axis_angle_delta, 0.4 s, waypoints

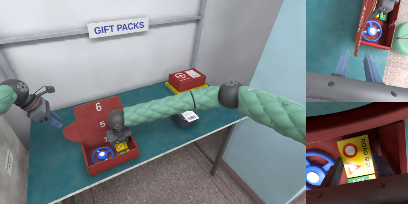R 775 270 27, 17 2 -99, 15 -99 0, 58. L 796 510 237, 5 -43 -90, -99 -16 2, 30. Base. Camera 148 303 773, 75 -26 -61, -32 -95 1

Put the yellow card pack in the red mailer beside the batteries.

right position: 0.0 0.0 -0.9; rotation: 0.27 -0.35 -0.90 0.6; gripper: 6.4
left position: 0.0 0.0 0.0; rotation: 0.08 0.07 0.99 0.8
base: 0.0 0.0 0.0
